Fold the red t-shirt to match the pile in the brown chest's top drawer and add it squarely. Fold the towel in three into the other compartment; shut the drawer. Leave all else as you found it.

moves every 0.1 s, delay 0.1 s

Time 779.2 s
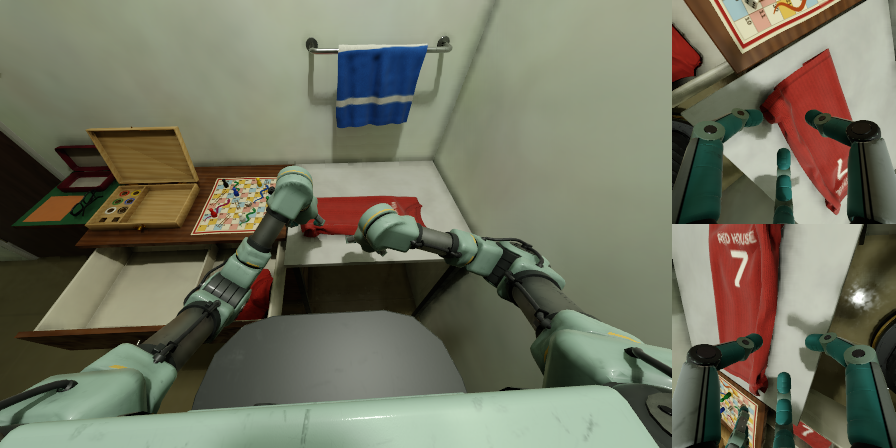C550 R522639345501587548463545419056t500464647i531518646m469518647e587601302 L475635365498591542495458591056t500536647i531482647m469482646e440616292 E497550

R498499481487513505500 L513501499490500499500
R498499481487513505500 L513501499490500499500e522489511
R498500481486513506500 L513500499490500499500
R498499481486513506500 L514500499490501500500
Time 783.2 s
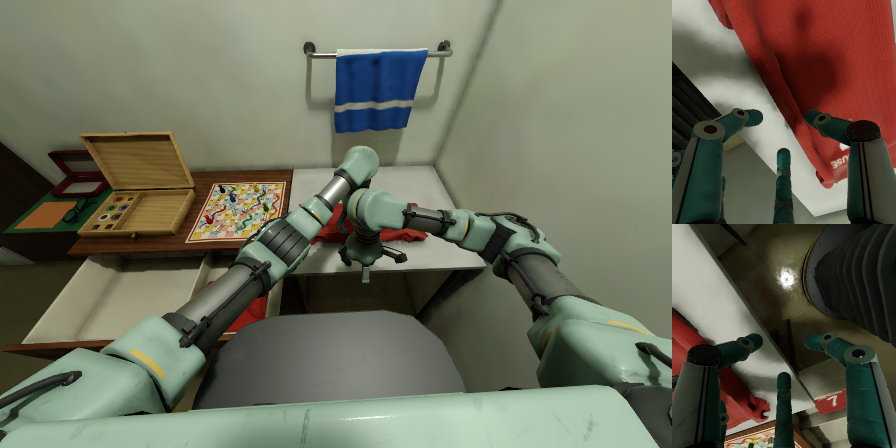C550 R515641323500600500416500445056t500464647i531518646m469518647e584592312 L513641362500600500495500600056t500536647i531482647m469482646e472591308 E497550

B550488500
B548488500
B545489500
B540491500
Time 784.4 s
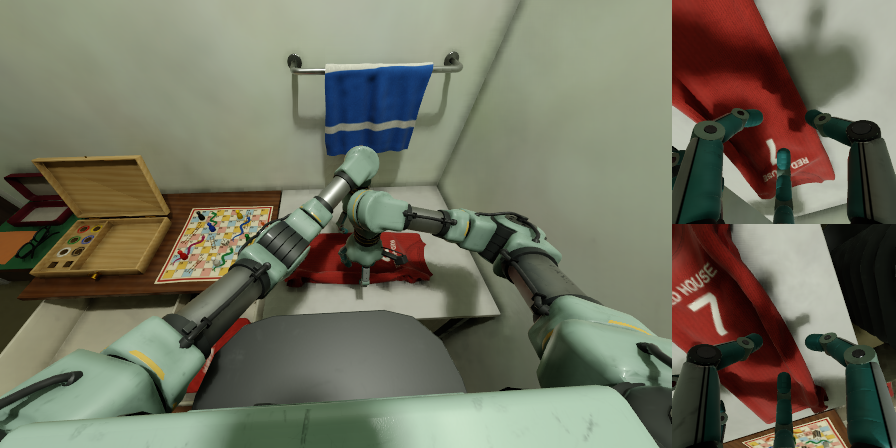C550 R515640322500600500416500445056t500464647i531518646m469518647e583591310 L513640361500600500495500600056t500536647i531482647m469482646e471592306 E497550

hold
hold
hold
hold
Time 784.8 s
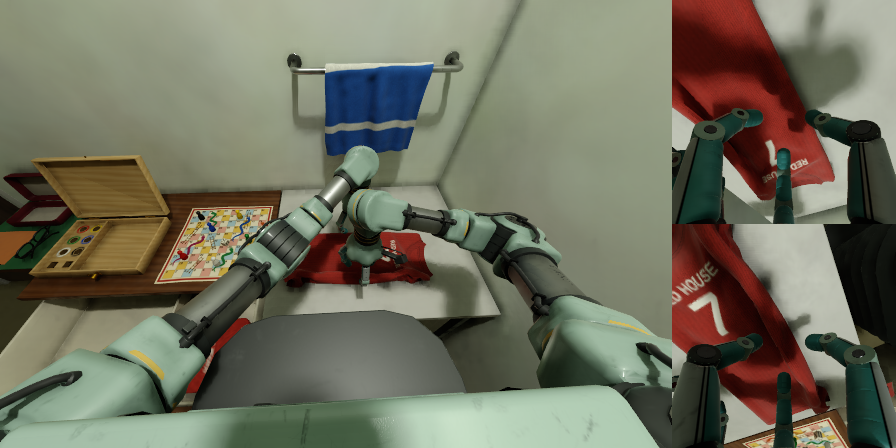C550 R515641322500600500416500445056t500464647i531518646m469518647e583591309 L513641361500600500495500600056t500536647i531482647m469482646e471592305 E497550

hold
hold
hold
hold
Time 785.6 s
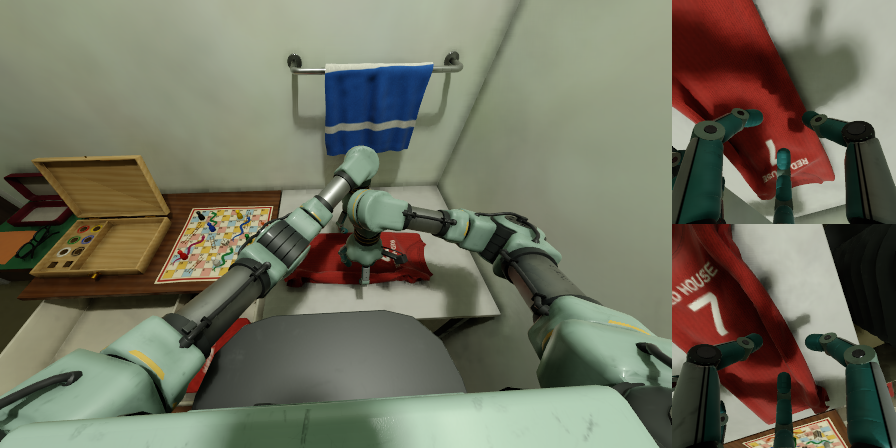C550 R515641322500600500416500445056t500464647i531518646m469518647e583591309 L513641361500600500495500600047t500523647i531482647m469482646e471592305 E497550

Lt500467478
Lt500472478
Lt500478481
Lt500483483
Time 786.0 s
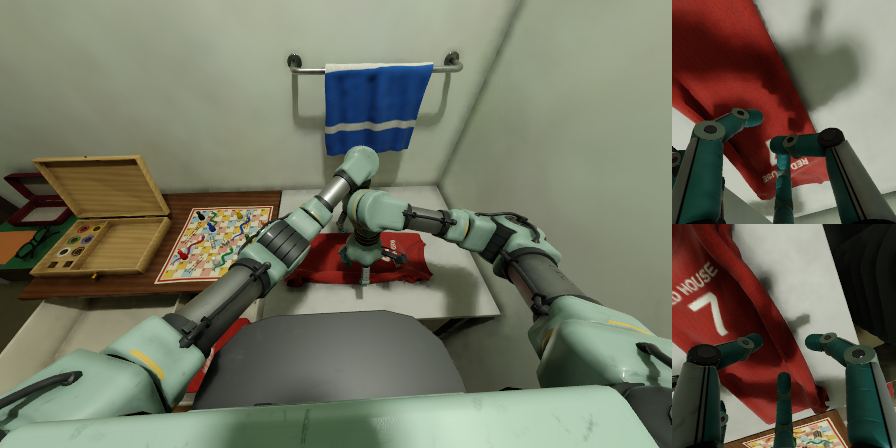C550 R515641322500600500416500445056t500464647i531518646m469518647e583591309 L513641361500600500495500600041t500486622i531482647m469482646e471592305 E497550

Lt500485485
Lt500492485
hold
hold
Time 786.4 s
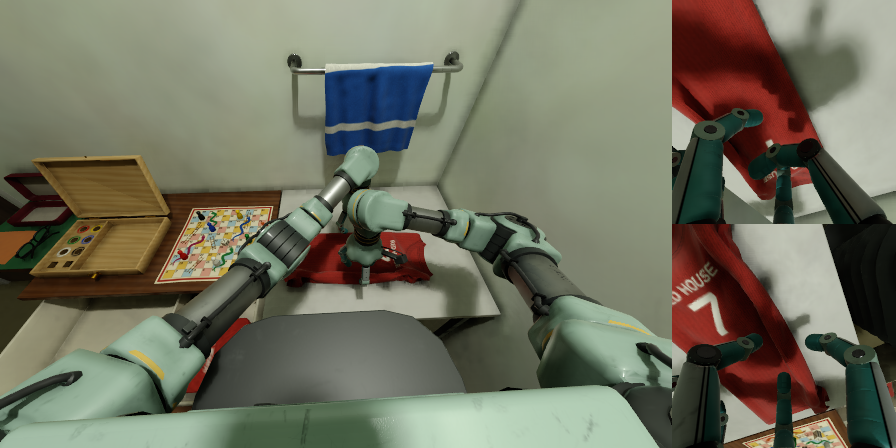C550 R515641322500600500416500445056t500464647i531518646m469518647e583591309 L513641361500600500495500600051t500472603i531482647m469482646e471592305 E497550

Ri491494500 Lt500501496
Ri491494502
Ri481489492
Ri481489491
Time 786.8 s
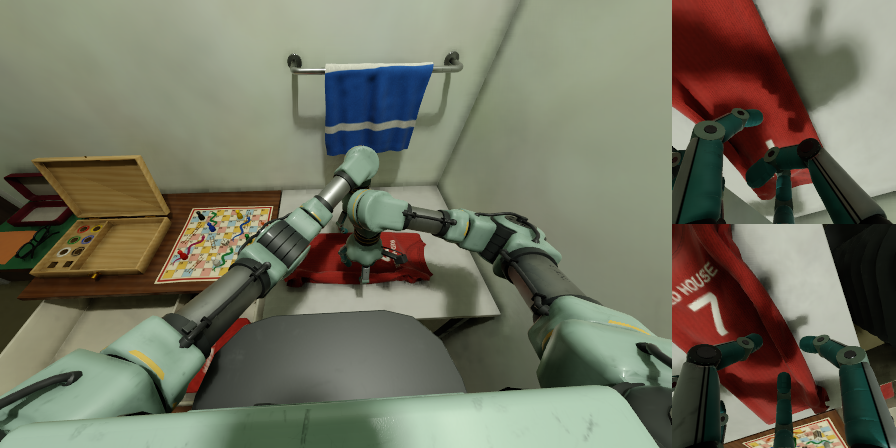C550 R515641322500600500416500445047t500464647i520512646m469518647e583591309 L513641361500600500495500600050t500473600i531482647m469482646e471592305 E497550

Ri481489490
Ri483490488
Ri484491486 Lt500499501
Ri485491485
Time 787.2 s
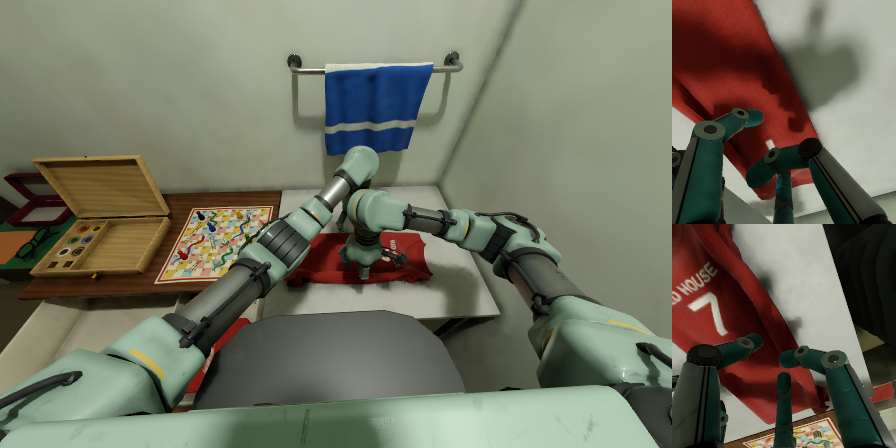C550 R515641322500600500416500445034t500464647i497498631m469518647e583591309 L513641361500600500495500600050t500472600i531482647m469482646e471592305 E497550

Ri487492484 Lt500499502
Ri488493483 Lt500500502
Ri492496485
Ri496498488 Lt500500501
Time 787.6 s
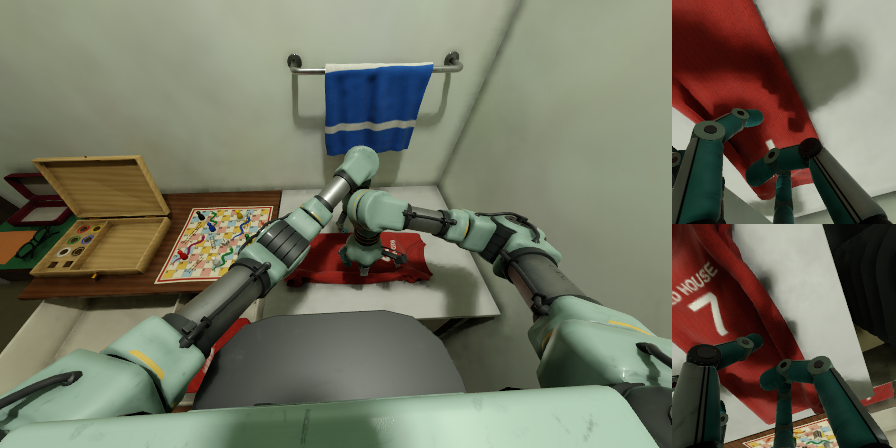C550 R515641322500600500416500445045t500464647i482490611m469518647e583591309 L513641361500600500495500600051t500472602i531482647m469482646e471592305 E497550

Ri499499491
Ri500500492
Ri501500492
Ri501501493
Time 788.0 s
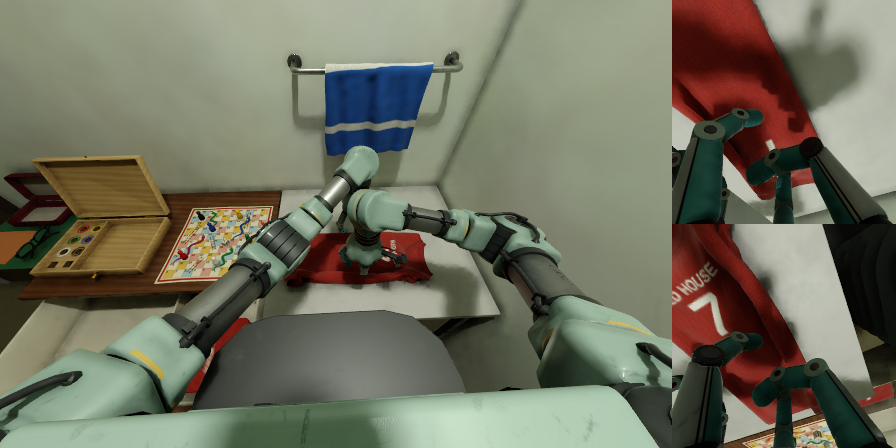C550 R515641322500600500416500445046t500464647i482489600m469518647e583591309 L513641361500600500495500600051t500471603i531482647m469482646e471592305 E497550

hold
R498499499i500500498
hold
hold
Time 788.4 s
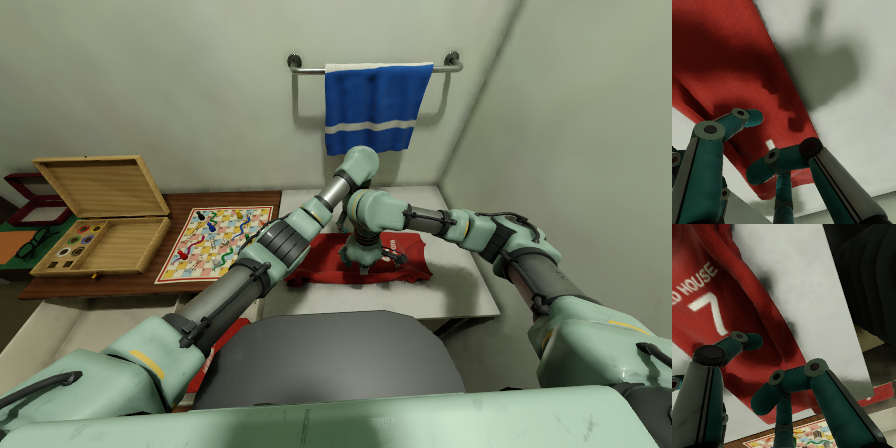C550 R515641322500600500416500445046t500464647i482490595m469518647e583592309 L513641361500600500495500600051t500472603i531482647m469482646e471592305 E497550

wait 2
R498498499 L497498498 B500500499
R495498499500499500500 L493498498500499500500 B500499496
R491498499500498500500 L487498498500498500500 B500498492
R486499500500497500500 L481498499500497500500 B500497487
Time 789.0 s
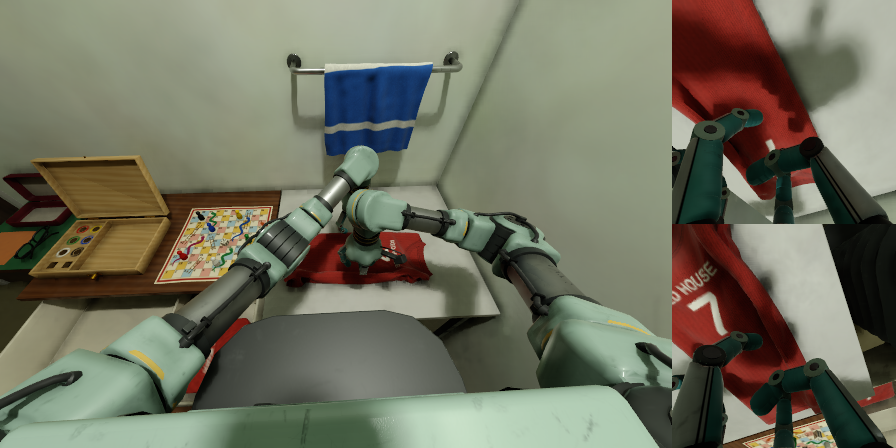C550 R515641322500600500417500445046t500464647i482490595m469518647e583592309 L512640361500600500494500600051t500472603i531482647m469482646e471592305 E497550

R482499500500496500500 L476499499500496500500 B501497483
R478499500500495500500 L471499498500495500500 B501496481
R475499500500495500500 L467498498500495500500 B501496479
R473499499500494500500 L465498498500494500500 B500496479
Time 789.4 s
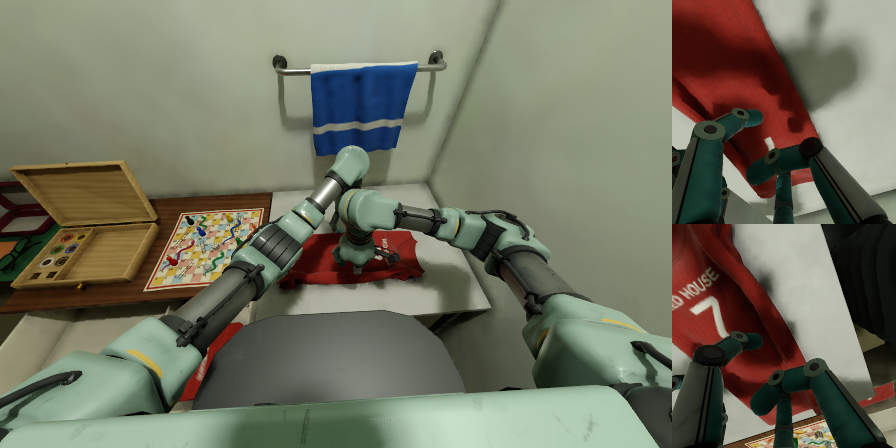C550 R509641323500600499419499441046t500464647i482490595m469518647e578592311 L505641361500600500490500599051t500471603i531482647m469482646e465596305 E497550

R473498499501494500500 L465498497500494500500 B500496479
R474498498501495500500e475504504 L467498496500495500500 B500496481
R477498499501495500500e477504503 L471498496500495500500 B501496483
R481499499500496500500e481505502 L475498497500496500500 B501497486
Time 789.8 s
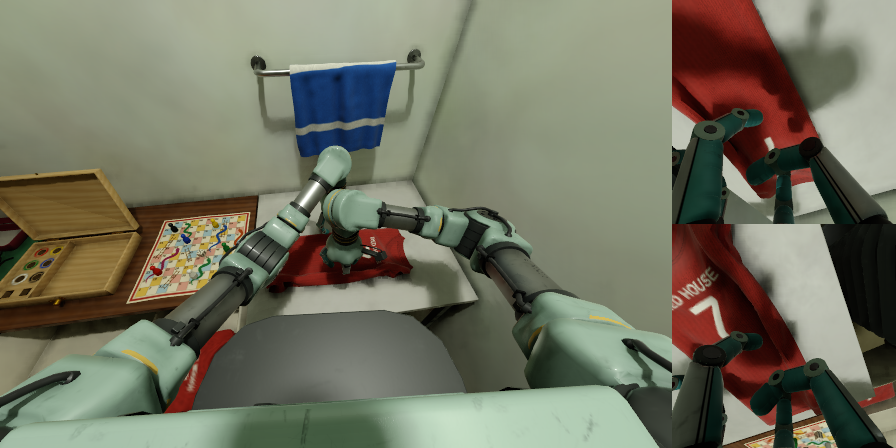C550 R501641323500600500423500437046t500464647i482490595m469518647e570592313 L495641361500600500484500599051t500472603i531482647m469482646e458600304 E497550

R486499499 L482498498 B500498490
L488499497
R495498498 L493498497500499500500
hold
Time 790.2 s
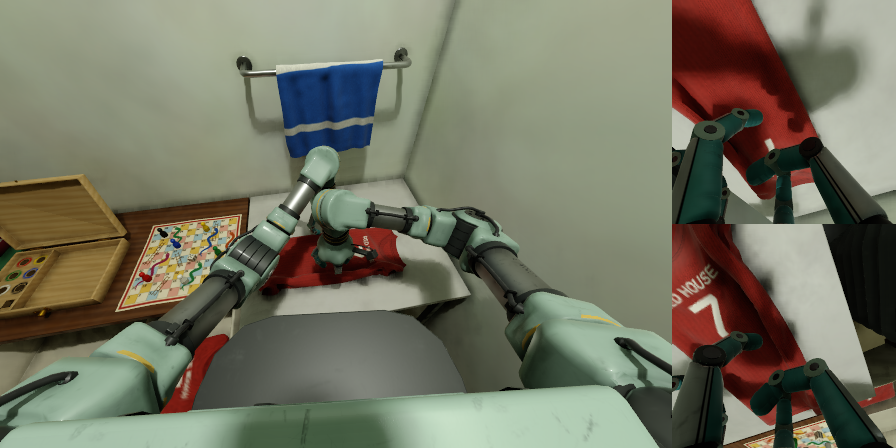C550 R497641322500600500424500435046t500464647i482490595m469518647e566592314 L490640361500600500481500598051t500471603i531482647m469482646e454602303 E497550

L498498498
hold
hold
hold
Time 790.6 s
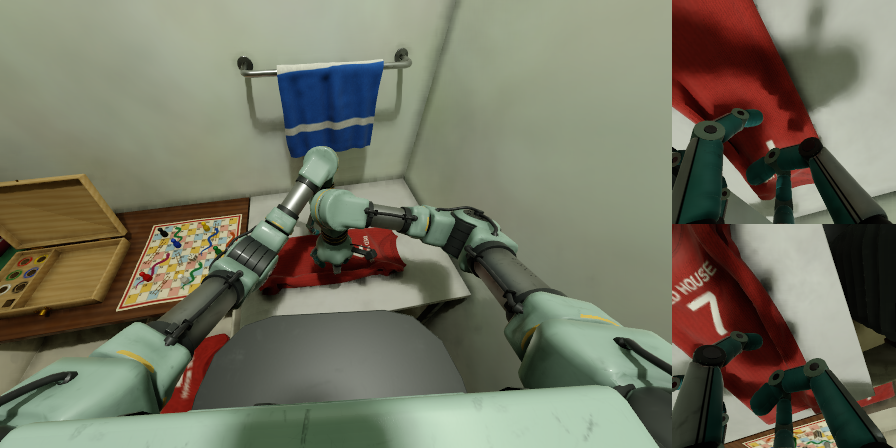C550 R497641323500600500424500434046t500464647i482490595m469518647e566592314 L490640361500600500481500598051t500471603i531482647m469482646e454602303 E497550

R500500499 L499499498
R500505499e499508500 L499505498e501505501
R500514499e499517500 L499514498e501514501
R500524499e499526499 L499523498e501523501
R500528499e499530499 L500527498e501527501
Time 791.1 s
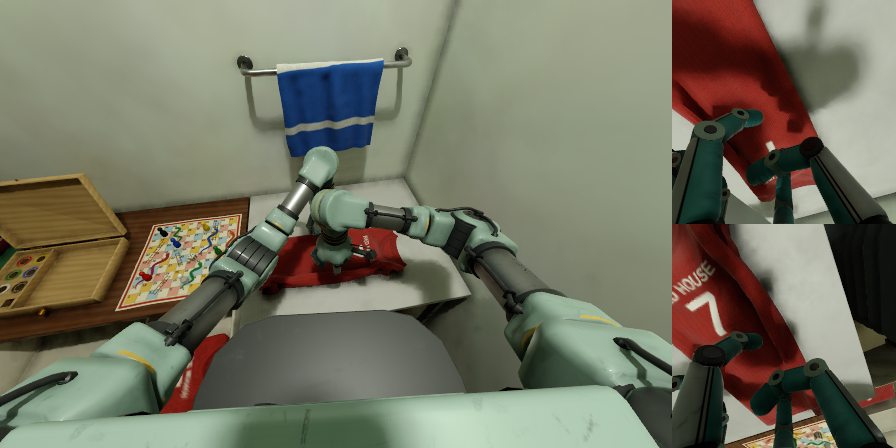C550 R497641323500600500424500434046t500464647i482490595m469518647e566594314 L490641361500600500481500598051t500472603i531482647m469482646e454603303 E497550

R499526499e499529501 L500525498e501527502
R499519499e499521501 L500518498e501520502
Re499512501
hold
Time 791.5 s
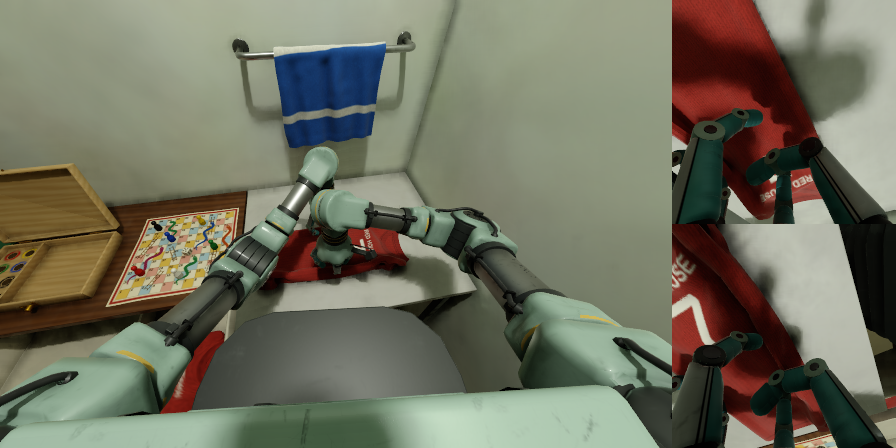C550 R497641322500600500424500435046t500464647i482490595m469518647e566593314 L490640360500600500481500598051t500471603i531482647m469482646e454602303 E497550

hold
hold
hold
R500499499
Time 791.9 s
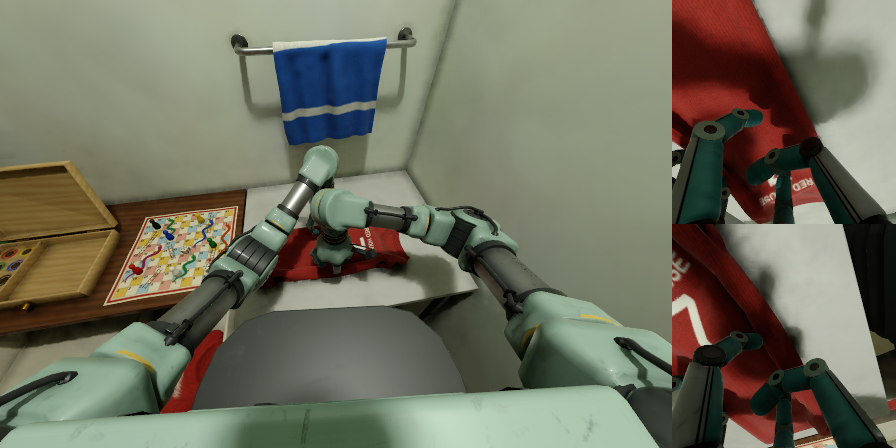C550 R497641323500600500424500434046t500464647i482490595m469518647e566592314 L490640361500600500481500598051t500472603i531482647m469482646e454602303 E497550

hold
R500499500 L499499500
R501500502502500500500 L499500504
R501500505503500500500 L500501508
R501501506503500500500 L500502511
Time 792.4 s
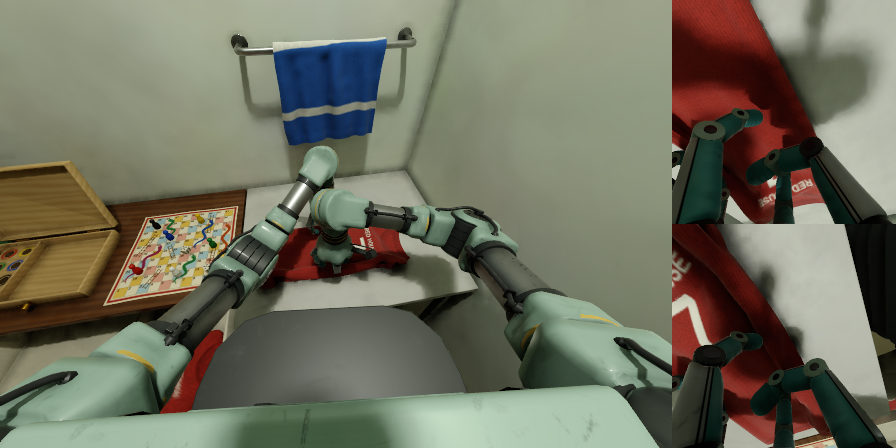C550 R497641323500600501424500434046t500464647i482490595m469518647e566592314 L490641362500600500481500598051t500472603i531482647m469482646e454601304 E497550

R501501507503500501500 L500502512
R501501507503500501500 L500501512
R501501507504500501500 L500502512
R501501506504500500500 L500501512
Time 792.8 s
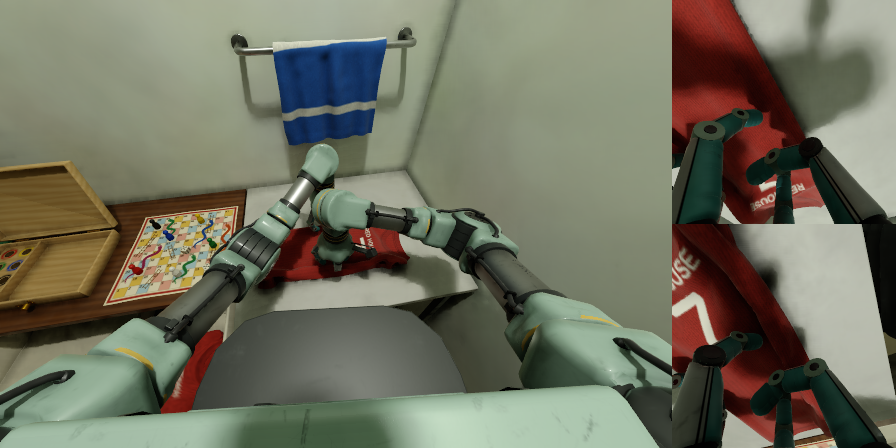C550 R498641326499600504424502434046t500464647i482490595m469518647e567593313 L490642366500600500481500598051t500471603i531482647m469482646e456597306 E497550

R501503505 L500503510
R501507503502500500500 L499507505
R501508501 L499507502
R500506500 L499505499
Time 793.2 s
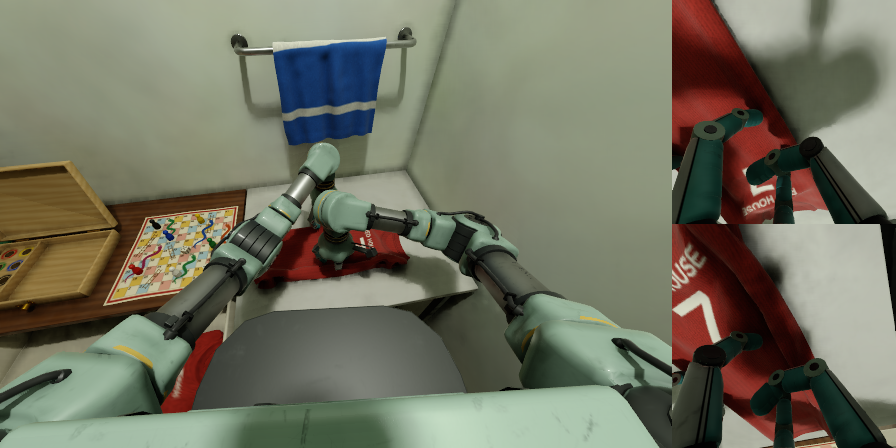C550 R498643328499600507424504435046t500464647i482490595m469518647e567595312 L490644369500600500481500598051t500472603i531482647m469482646e457594307 E497550

L499502498
hold
hold
hold
R500499499 L499499498
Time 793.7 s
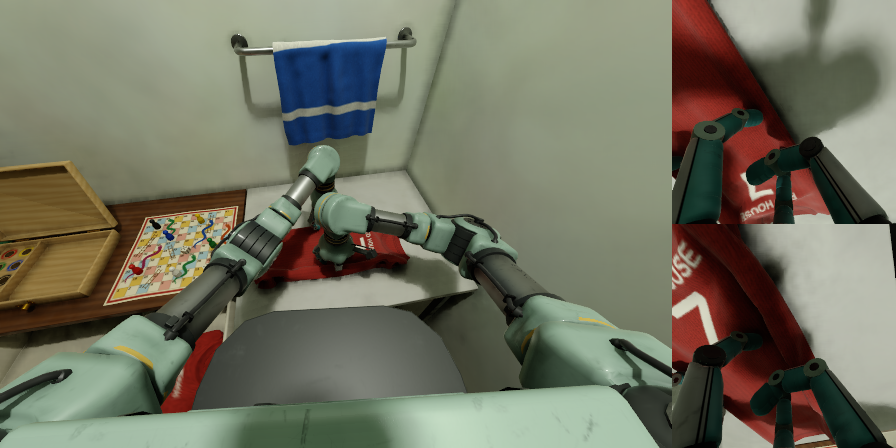C550 R498644328499600507424504435046t500464647i482490595m469518647e567596312 L490645369500600500481500598051t500471603i531482647m469482646e457595307 E497550

R500500499 L499500498
R500501499 L499502498
R500502499 L499503498
R500503499 L499503498
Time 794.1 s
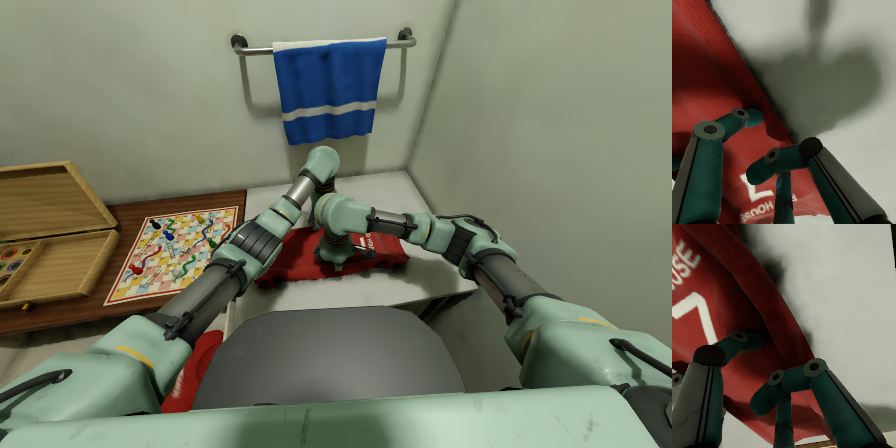C550 R498645328499600507425504435046t500464647i482490595m469518647e567596312 L490646369500600500481500598051t500472603i531482647m469482646e457595307 E497550

R499503499 L499502498
R499503499 L499502498
R499502499 L500502498
R499502499
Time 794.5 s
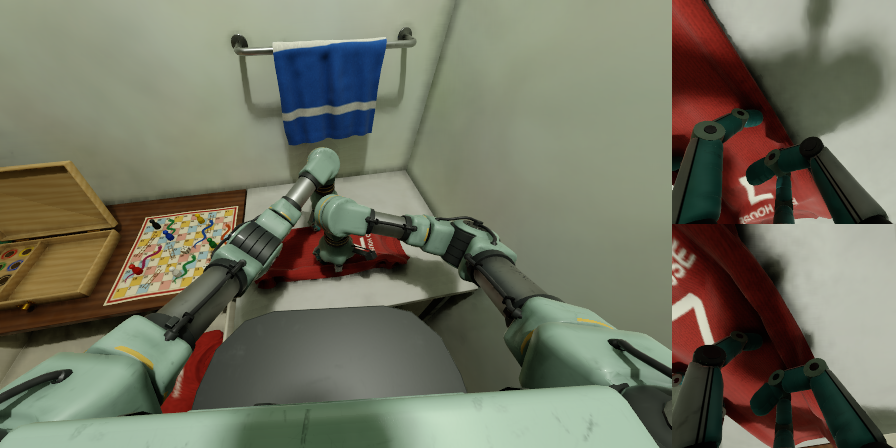C550 R498646328499600507424504435046t500464647i482490595m469518647e567597311 L490647369500600500481500598051t500472603i531482647m469482646e457595307 E497550

R500502499
R500503499
R500503500
R500503500 L499500498
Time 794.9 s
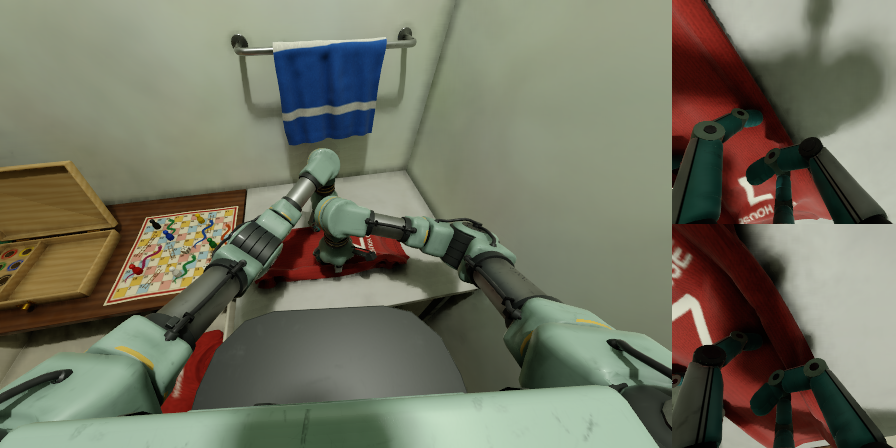C550 R498647328499600507425504434046t500464647i482490595m469518647e567598311 L490647369500600500481500598051t500471603i531482647m470482646e457595307 E497550

R500503500
L499501498
hold
hold
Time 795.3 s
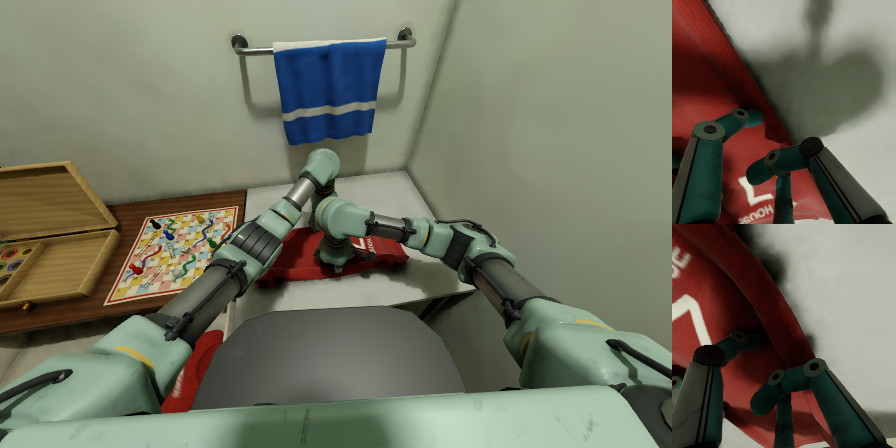C550 R498648328499600507425504434045t500464646i482490595m469518646e567599311 L490647369500600500481500598050t500472603i531482647m470482646e457595307 E497550

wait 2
Li491505500m509506501
Li489507500m510507501
Lm509506500
hold
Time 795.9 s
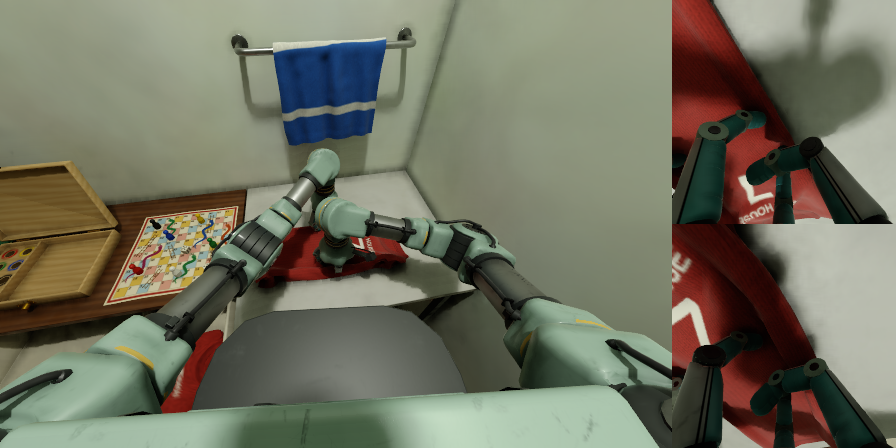C550 R498648328499600507425504435045t500464646i482490595m469518646e567599311 L490647369500600500481500598040t500471603i524486647m476486647e457595307 E497550

hold
hold
Li499501500
hold
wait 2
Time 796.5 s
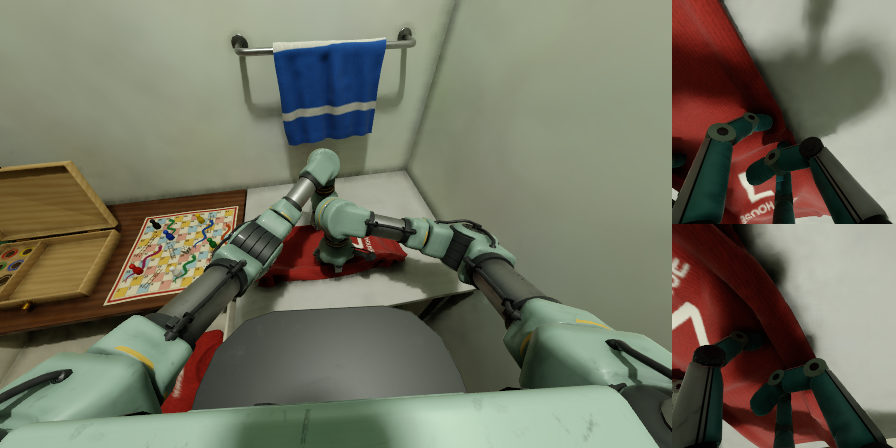C550 R498648328499600507425504435045t500464646i482490595m469518646e567599311 L490647369500600500481500598036t500471603i521488647m479487647e457595307 E497550

hold
Rt500492498m511493501
Rt500513497
Rt500521495
Rt500521495
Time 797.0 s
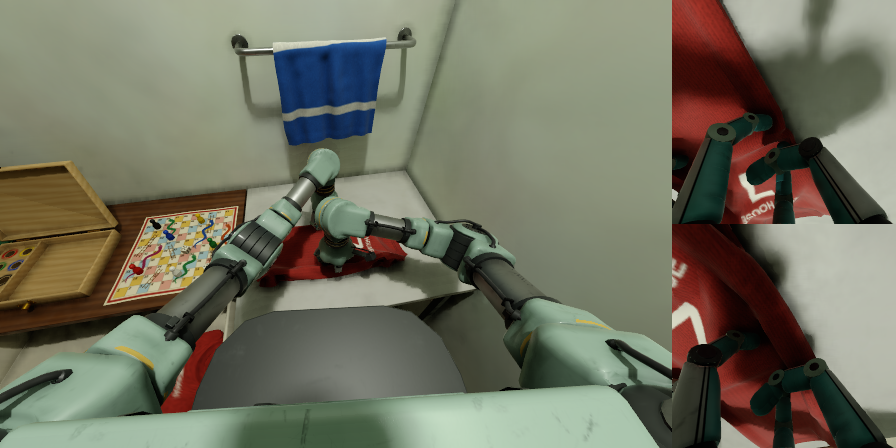C550 R498648328498600507424503435037t500469644i482490595m476513647e567599311 L490647369500600500481500598036t500471603i521488647m479487647e457595307 E497550

Rt500511496
hold
hold
Rt500500501
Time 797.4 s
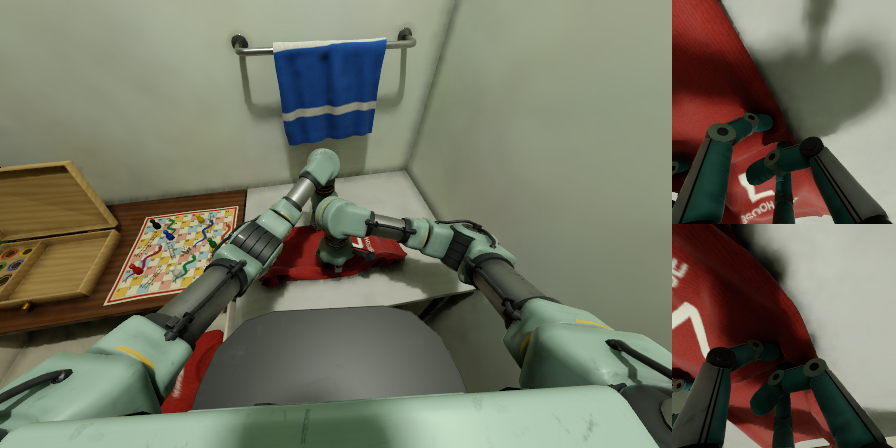C550 R498648328498600507424503435024t500485640i482490595m478511647e567599311 L490647369500600500481500598035t500472603i520488647m479488647e457595307 E497550

hold
Rt500499501
hold
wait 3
R501502499499500500500
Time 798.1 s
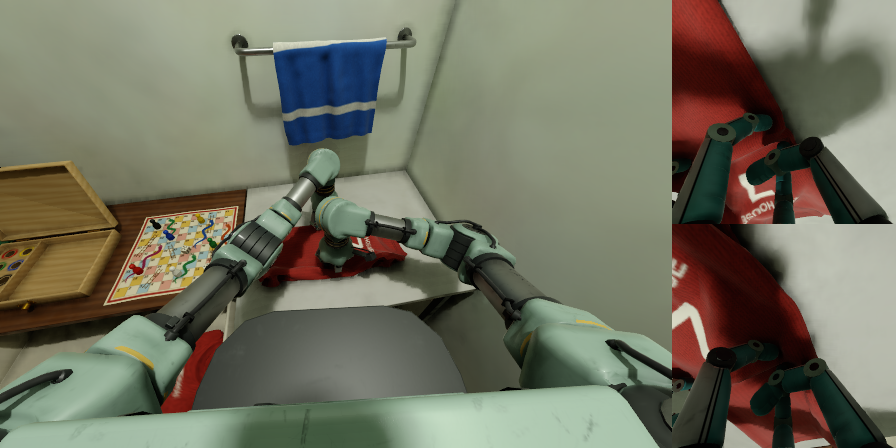C550 R498648328498600507424503435025t500484641i482490595m478511647e567599311 L490647369500600500481500598035t500472603i520488647m479488647e457595307 E497550

R501502500499500502500 L499501497
R501502501499500504500 L500501496
R501502502498500506500m502501500 L500501495
R501502502498500506500 L500501495
